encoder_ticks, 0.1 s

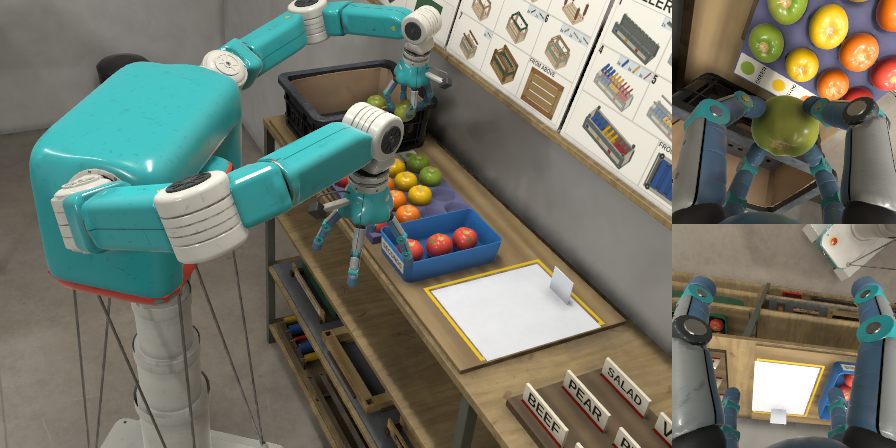R joints 111 57 -84 96 -64 92 151, 449 -177 285, 0 0 -100, 0 100 0, 126, tips 0 -73 123, 72 0 123, 0 72 123, -72 0 123. L joints 63 88 -47 95 -88 108 -46, 416 509 210, -8 15 -99, 36 -92 -17, 47, tips 0 30 122, 28 0 122, 0 -31 122, -31 0 123. Torso joints 455. Base. Camera 606 -1138 1011, -17 80 -57, 97 23 4
3309,2697,1095,3137,1322,3093,3767,126,0,-73,123,72,0,123,0,72,123,-72,0,123,2759,3048,1514,3130,1049,3273,1528,47,0,30,122,28,0,122,0,-31,122,-31,0,123,455,0,0,2048

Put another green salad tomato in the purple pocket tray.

3309,2697,1095,3137,1323,3093,3767,126,0,-73,123,72,0,123,0,72,123,-72,0,123,2861,2965,1422,3082,1017,3262,1470,32,0,22,120,18,2,119,-1,-21,120,-18,1,119,455,0,0,2048
